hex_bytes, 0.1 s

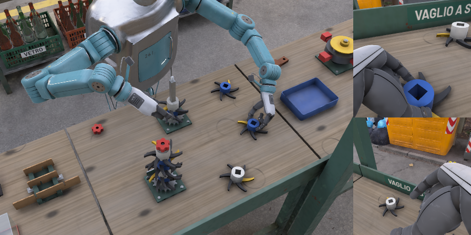R -48 940 802, 51 76 39, 61 0 -79, 38, tips 15 10 125, 15 83 125, 6 43 74. L 316 1245 983, -53 79 -31, -50 0 87, 27, tips 15 -17 124, 16 -74 125, 6 -43 72. Base. Camera 1274, 0 77 63, 100 0 0

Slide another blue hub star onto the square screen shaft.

80080080080080080099F80080080080080080080080080084E80079B800800800E178017EF7FF8008008008008007F1800800800
